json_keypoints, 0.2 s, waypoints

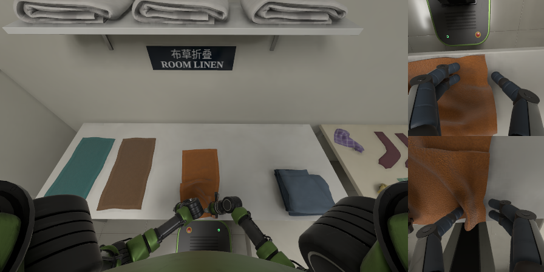R 228 -64 825, 0 0 -100, 2 -100 0, 45, tips 0 -32 146, 12 30 147, -12 31 147. L 224 114 819, 0 0 -100, 15 99 0, 56, tips 0 37 145, 12 -37 146, -12 -36 146. Base. Head 0 55. Camera 103 0 1802, 57 0 -82, 0 -100 0
{"right": {"points": [228.1, -64.3, 945.1, 227.5, -31.5, 825.2, 229.0, -96.6, 825.1], "thumb": [0.0, -31.7, 145.7], "index": [11.5, 30.5, 146.9], "middle": [-11.5, 30.6, 146.6]}, "left": {"points": [224.0, 114.9, 938.9, 230.0, 152.2, 818.8, 218.7, 76.7, 819.0], "thumb": [0.0, 36.9, 145.2], "index": [11.5, -36.6, 146.0], "middle": [-11.5, -36.4, 145.5]}, "base": [0.0, 0.0, 0.000], "head": [0.001, 0.958]}

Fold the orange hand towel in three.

{"right": {"points": [228.5, -68.2, 945.9, 227.7, -31.3, 826.0, 229.4, -104.8, 825.9], "thumb": [0.0, -36.1, 145.7], "index": [11.5, 34.9, 146.9], "middle": [-11.5, 35.0, 146.6]}, "left": {"points": [224.3, 118.8, 938.2, 230.8, 158.8, 818.1, 218.8, 78.2, 818.3], "thumb": [0.0, 37.2, 145.2], "index": [11.5, -42.1, 146.0], "middle": [-11.5, -42.0, 145.5]}, "head": [-0.002, 0.958]}
